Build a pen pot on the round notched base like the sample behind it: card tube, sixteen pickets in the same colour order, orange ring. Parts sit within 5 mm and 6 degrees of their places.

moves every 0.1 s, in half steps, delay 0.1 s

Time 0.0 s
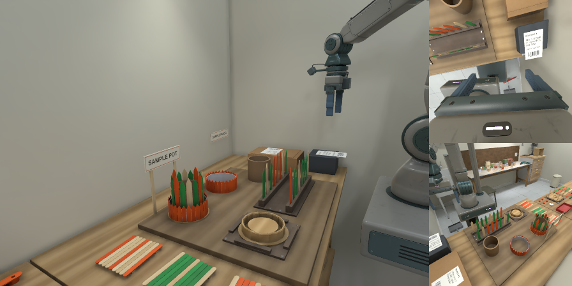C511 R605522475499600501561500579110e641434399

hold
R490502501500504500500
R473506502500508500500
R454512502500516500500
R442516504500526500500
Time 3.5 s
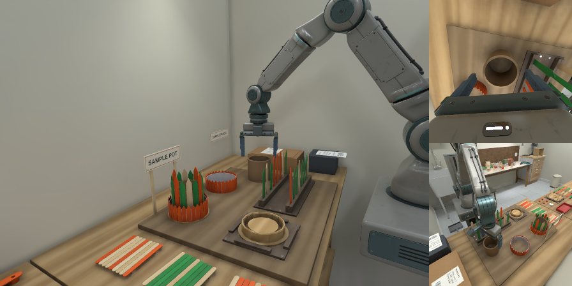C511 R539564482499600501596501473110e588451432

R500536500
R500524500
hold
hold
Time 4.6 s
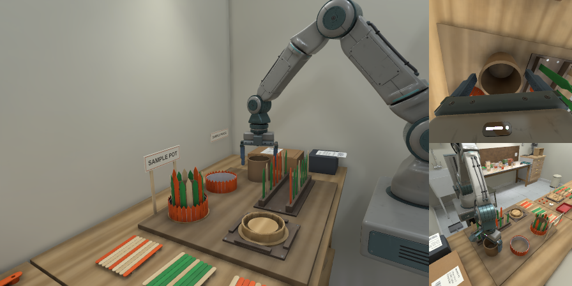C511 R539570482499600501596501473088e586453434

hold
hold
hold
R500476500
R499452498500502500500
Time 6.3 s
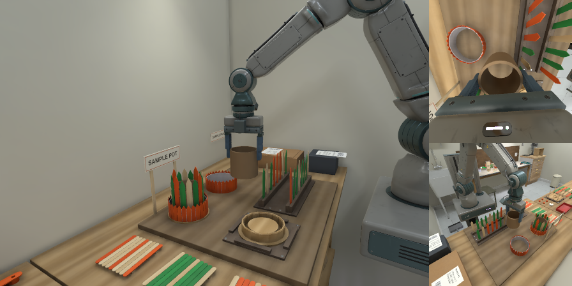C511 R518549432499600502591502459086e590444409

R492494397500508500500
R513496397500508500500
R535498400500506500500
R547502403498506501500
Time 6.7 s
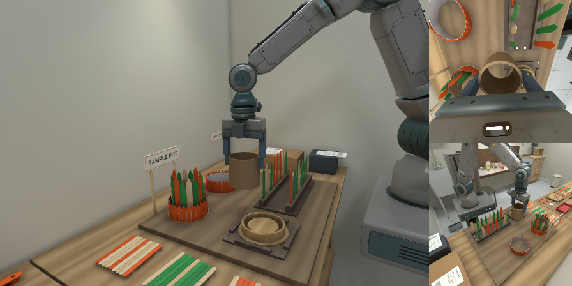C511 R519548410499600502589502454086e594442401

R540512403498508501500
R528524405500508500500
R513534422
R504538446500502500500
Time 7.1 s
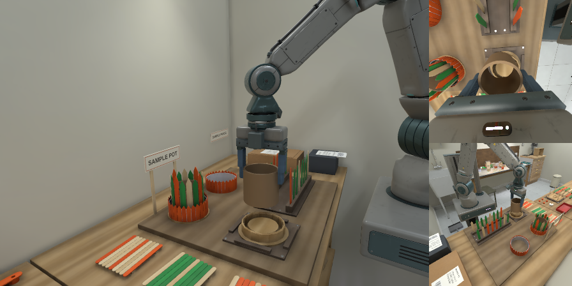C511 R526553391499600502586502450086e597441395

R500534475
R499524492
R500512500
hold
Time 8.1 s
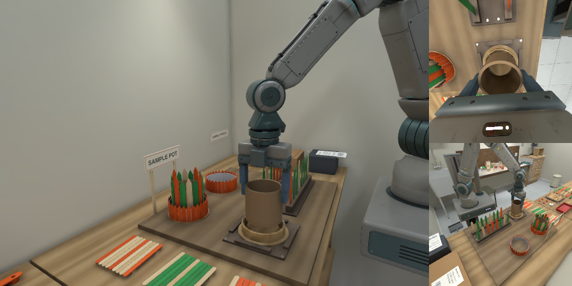C511 R525560387499600501586502449086e592443393

R500520500
R500522500
R500524500
R500522500
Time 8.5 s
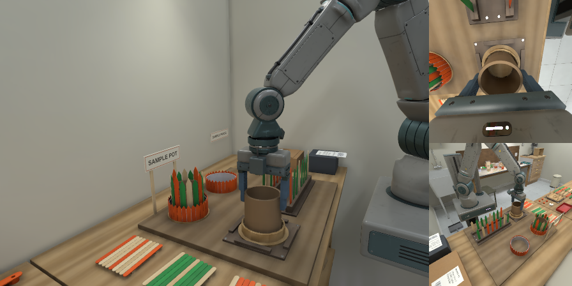C511 R525565387499600502586502449086e589445393

R500516500
R500514500
R500510500
hold
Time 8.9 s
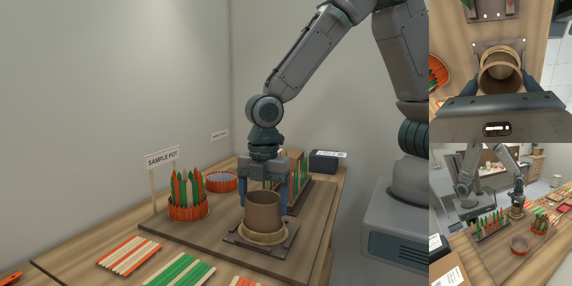C511 R525567387499600501586502449086e588446392

hold
hold
R500500500500502500518
hold
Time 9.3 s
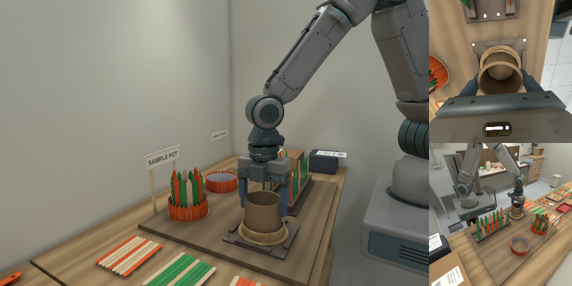C511 R525568387499600502586502449100e587446392

R500500500500500500500
hold
hold
hold
R500480500
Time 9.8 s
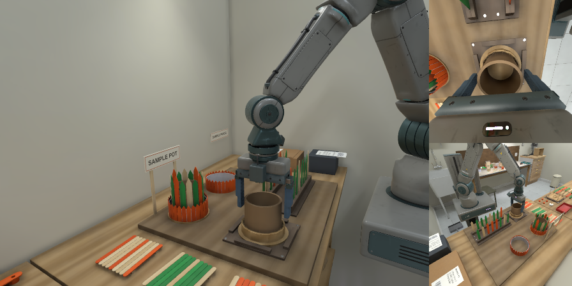C511 R525568387499600502586502449104e587446392

R499460504
R504442520
R508438539500500500460
R512448563500500500460
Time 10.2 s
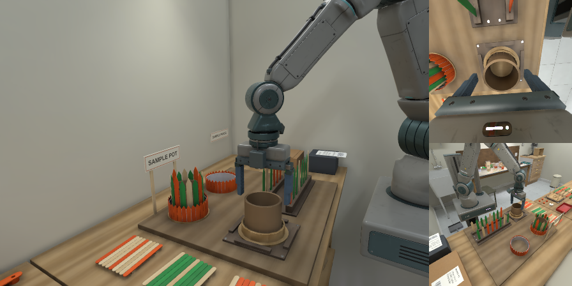C511 R526557391499600501586502449097e595442395

R516462583499500498460
R520474594497500499460
R521480596498500501462
R520492594
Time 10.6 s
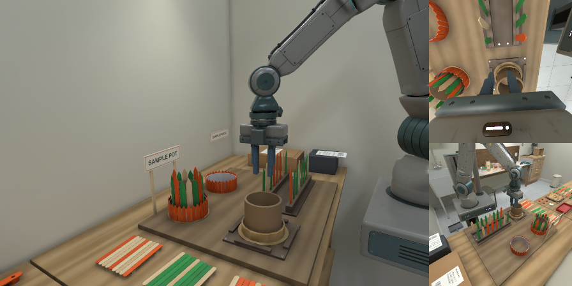C511 R530550410499600500586501449018e601439402

R517508587
R513528561
R508540531499500498500
R501536510
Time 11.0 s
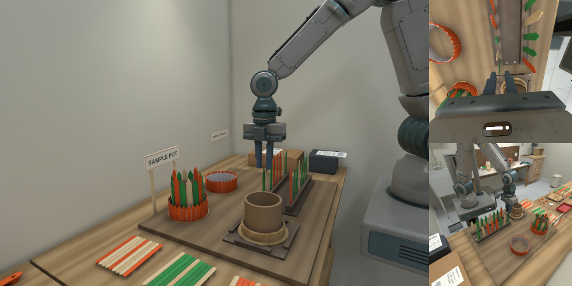C511 R533555424499600500586501449018e599440405

R499524503
R500510500
R502504499
hold
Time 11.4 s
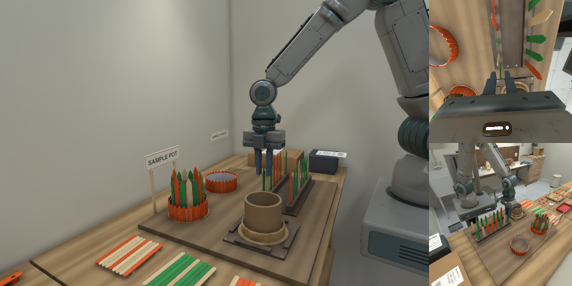C511 R532558424499600500586501449018e596441406

hold
hold
R500500500500500500481
hold
hold
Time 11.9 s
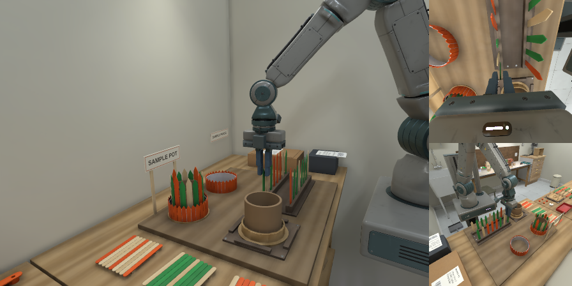C511 R533558424499600500586501449001e596441406

hold
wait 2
R500478500
R502456499
R506448492500490500500
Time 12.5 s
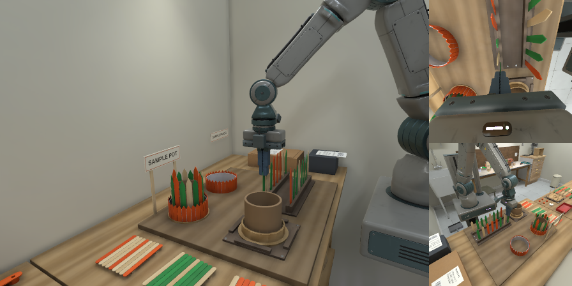C511 R532555424500600500586500449001e599440405

R508452485500480500500
R508458479500470500500
R508462474500464500500
R505464471500462500500
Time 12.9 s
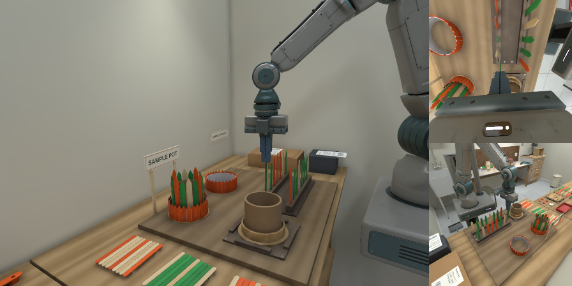C511 R534545420499600500593501464001e607437404

R503466470500462500500
R502470466500464500500
R499472465500462500500
R497476463500462500500
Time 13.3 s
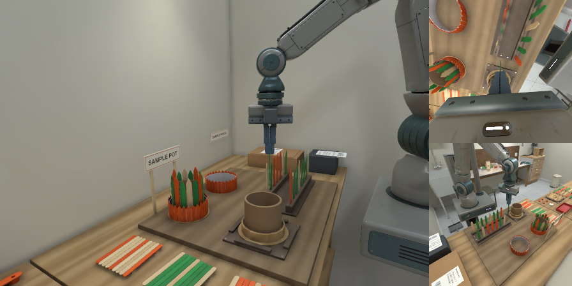C511 R535538413499600500600501491001e612436403

R494478462500462500500
R493480460499462498500
R492482461499462498500
R489484459500464500500
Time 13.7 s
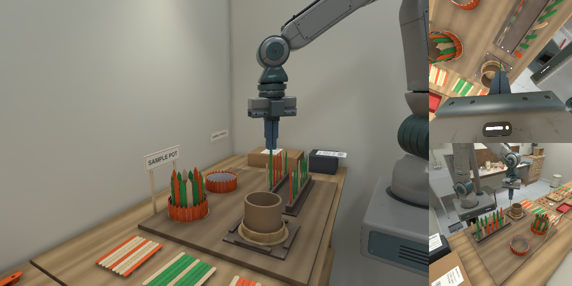C511 R533534405499600500598500520001e613436402

R487486460498464501500
R487488458498462501500
R487490458500462500500
R487490458500462500500
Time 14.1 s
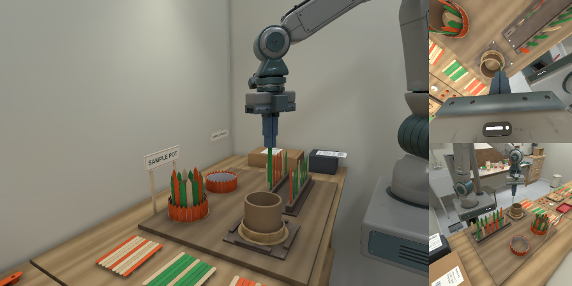C511 R531531396499600500589501546001e611436401

R487490458500462500500
R487494458500462500500
R487496458500462500500
R487500458500464500500
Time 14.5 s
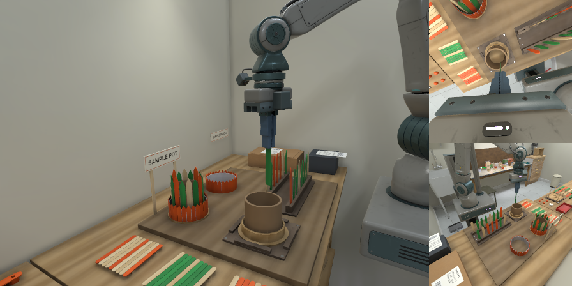C511 R528529387499600500572500569001e608437399

R485506461500464500500
R488516462498462501500
R488522464498462501500
R491532471500462500500
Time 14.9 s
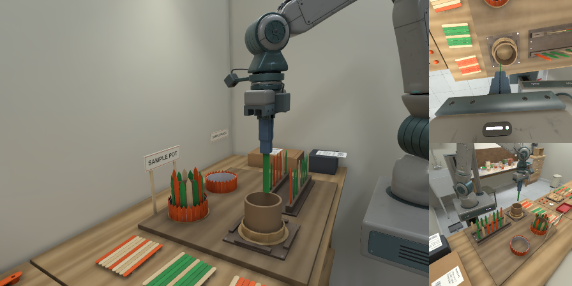C511 R525531378499600500550501587001e603439398

R492538482500462500500
R495542491500462500500
R497544497500464500500
R500548500500476500500
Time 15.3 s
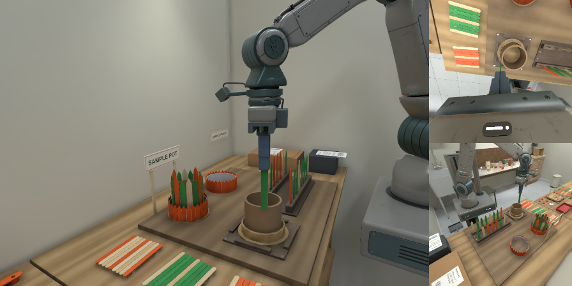C511 R523540375500600500524500597001e598441397

R501550502500488500500
R501540504
R501526504
R501512504
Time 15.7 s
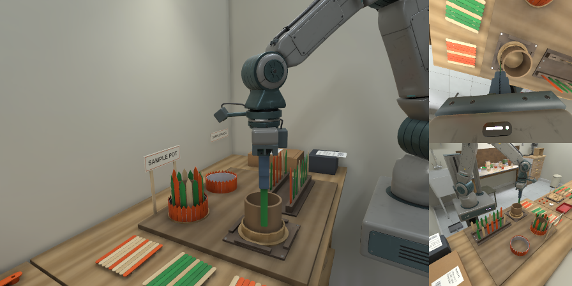C511 R523549375500600500515500599001e594442397

hold
hold
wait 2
R499504503
R497510503
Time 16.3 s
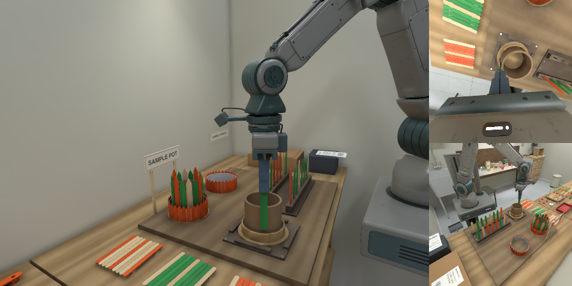C511 R523550375500600500515500599001e594442397

R499514503
R501518502
R500522500
R500526500
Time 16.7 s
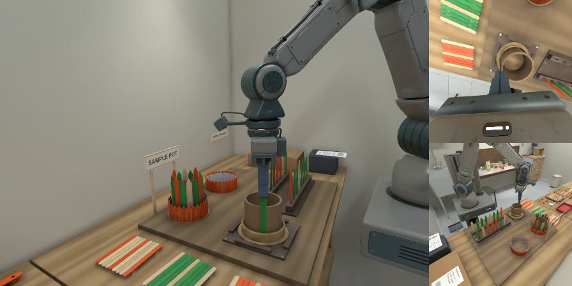C511 R523553376500600500515500599001e591443397

R500522500
R500514500
R500506500
hold
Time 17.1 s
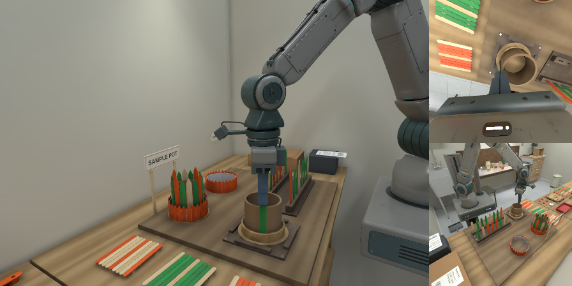C511 R523557376500600500515500599001e590444397

hold
R500502500500498500517
hold
hold
hold
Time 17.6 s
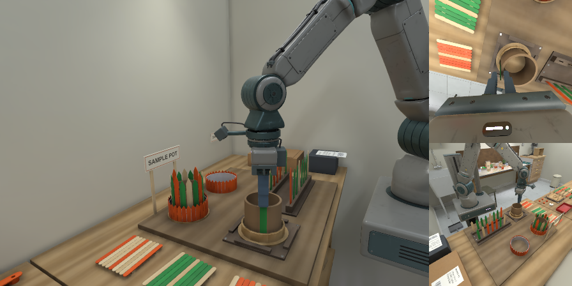C511 R523558376500600500515500599018e589445397

hold
hold
R500478500
R501458504
R512454519498492501500
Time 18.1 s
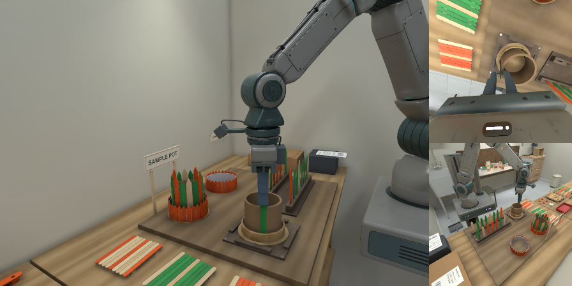C511 R523553376499600500514500599018e592443397

R526464534500482500500
R531474543500472500500
R532484546500466500500
R533490550500464500500
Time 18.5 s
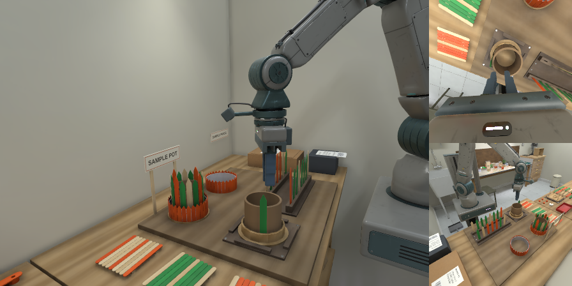C511 R529547385499600500496500600018e601439401

R534492548500464500500
R534490548500464500500
R532490548500464500500
R532490548502464499500
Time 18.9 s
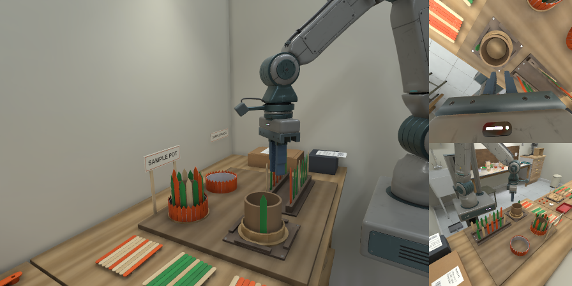C511 R536545395499600499469500595018e609437403

R534492548502464499500
R534492548500464500500
R532494548500464500500
R532498548500464500500
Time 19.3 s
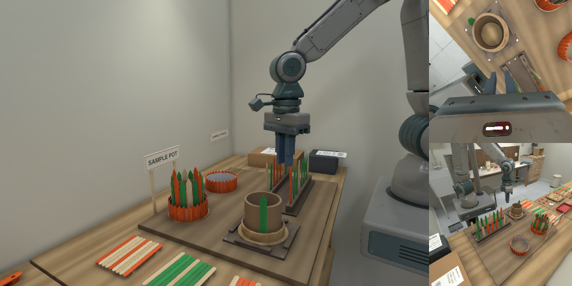C511 R543544405499600500445500584018e617435404

R534504548500464500500
R534512546500464500500
R531520545502464499500
R527528539502464499500
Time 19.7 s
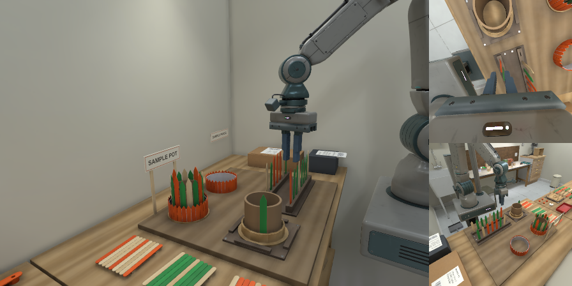C511 R550546415499600500425499566018e621435405

R524536534500466500500
R517544522500478500500
R508546512500490500500
R504538505500496500500
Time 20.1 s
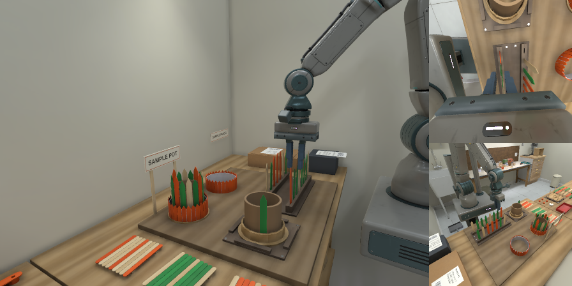C511 R554555421499600500415499552018e617435407

R503526501
R500512500
hold
hold
